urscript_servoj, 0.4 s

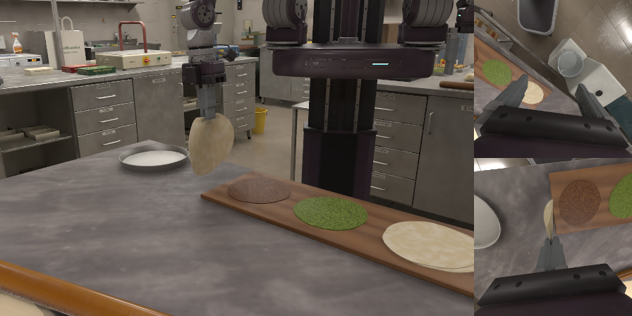R joints 31 22 30 106 16 22 -20, 362 -345 191, 5 9 -99, 45 89 11, 3. L joints 9 9 9 129 0 33 -10, 341 234 302, 0 0 -100, 0 100 0, 94. Torso joints 872. Base. Camera 1292 -108 408, -93 -17 -32, -18 98 -1
servoj([0.5495, 0.3797, 0.5314, 1.8534, 0.2830, 0.3902, -0.3425]) # right
rq_move(247) # right
servoj([0.1637, 0.1498, 0.1649, 2.2446, 0.0031, 0.5834, -0.1665]) # left
rq_move(0) # left
set_torso([0.872])
set_base([0.000, 0.000, 0.0000])

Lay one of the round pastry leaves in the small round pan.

servoj([0.8788, 0.3416, 0.5649, 1.8778, 0.2238, 0.3934, -0.6318]) # right
rq_move(255) # right
servoj([0.1625, 0.1514, 0.1649, 2.2430, 0.0005, 0.5835, -0.1631]) # left
set_base([0.000, 0.000, 0.0006])
